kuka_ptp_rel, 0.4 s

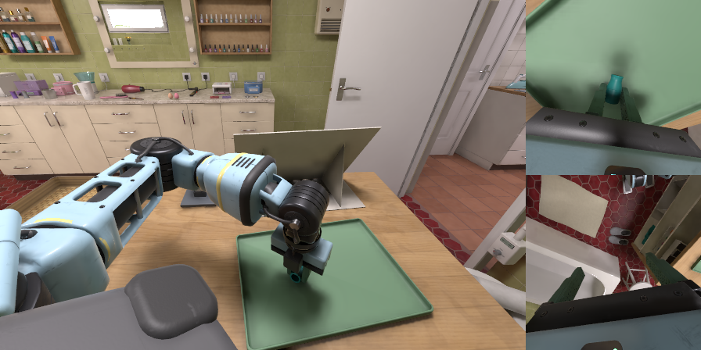R joints 26 123 24 125 127 -85 42, 355 -336 254, 0 0 -100, 0 100 0, 110. L joints 114 54 -91 123 -102 87 86, 444 231 30, 10 3 -99, 27 -96 0, 25. Torso joints 369. Base. Head 48 32. Camera 188 67 473, 57 63 -53, 74 -67 0

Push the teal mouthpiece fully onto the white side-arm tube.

R: PTP_REL {A1 0.02, A2 0.15, A3 0.15, A4 -0.04, A5 0.15, A6 -0.02, A7 0.05}
L: PTP_REL {A1 8.94, A2 4.34, A3 3.94, A4 0.84, A5 10.31, A6 6.20, A7 -2.03}
L: GRIP(0.0)
